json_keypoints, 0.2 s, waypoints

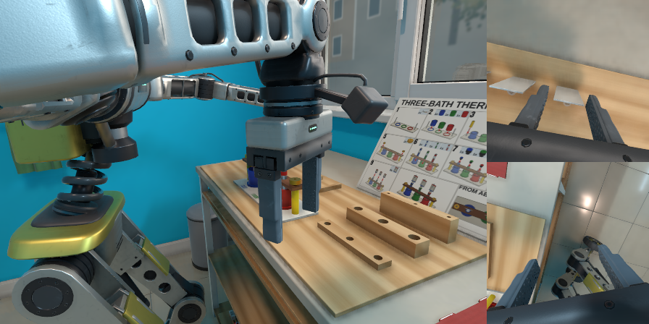R 314 -355 172, 0 0 -100, -77 -63 0, 80. L 568 351 58, 17 3 -99, 18 -98 0, 52. Base. Camera 203 -647 325, 17 95 -26, 98 -19 -5
{"right": {"points": [313.7, -354.8, 291.7, 352.7, -323.2, 171.8, 275.4, -386.5, 171.6]}, "left": {"points": [548.1, 347.2, 176.3, 574.5, 316.0, 57.9, 561.8, 386.6, 58.2]}, "base": [0.0, 0.0, 0.000]}

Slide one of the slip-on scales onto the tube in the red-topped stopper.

{"right": {"points": [313.5, -354.9, 291.5, 351.9, -322.8, 171.6, 275.1, -386.8, 171.5]}, "left": {"points": [547.8, 346.8, 174.0, 574.2, 315.4, 55.6, 562.1, 386.1, 55.9]}}
